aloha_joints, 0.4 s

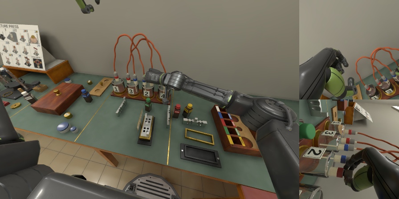R joints 83 15 -87 85 39 -27 -14, 617 121 162, 83 16 -53, -8 98 17, 15, tips 9 32 124, 24 60 126, 5 63 127, -10 43 56, -22 42 50. L joints 122 52 -63 96 76 -98 39, 476 276 489, 35 -1 -94, -94 0 -35, 17, tips 17 -25 107, 17 -70 108, 7 -43 74, -10 -40 66, -21 -39 59. Torso joints 319. Base. Head 13 45. Camera 100 20 510, 69 15 -71, 22 -98 0
[2.133, 0.907, -1.092, 1.668, 1.322, -1.713, 0.686, 0.18, 0.017, -0.025, 0.107, 0.017, -0.070, 0.108, 0.007, -0.043, 0.074, -0.010, -0.040, 0.066, -0.021, -0.039, 0.059, 1.453, 0.266, -1.520, 1.477, 0.687, -0.476, -0.240, 0.16, 0.009, 0.032, 0.124, 0.024, 0.060, 0.126, 0.005, 0.063, 0.127, -0.010, 0.043, 0.056, -0.022, 0.042, 0.050, 0.319, 0.000, 0.000, 0.000, 0.219, 0.785]

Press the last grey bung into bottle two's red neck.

[2.133, 0.909, -1.091, 1.669, 1.323, -1.713, 0.685, 0.18, 0.017, -0.025, 0.107, 0.017, -0.070, 0.108, 0.007, -0.043, 0.074, -0.010, -0.040, 0.066, -0.021, -0.039, 0.059, 1.462, 0.260, -1.524, 1.473, 0.697, -0.487, -0.242, 0.00, 0.017, 0.055, 0.115, 0.021, 0.046, 0.121, 0.006, 0.048, 0.120, -0.010, 0.044, 0.056, -0.021, 0.041, 0.051, 0.319, 0.000, 0.000, 0.000, 0.216, 0.785]
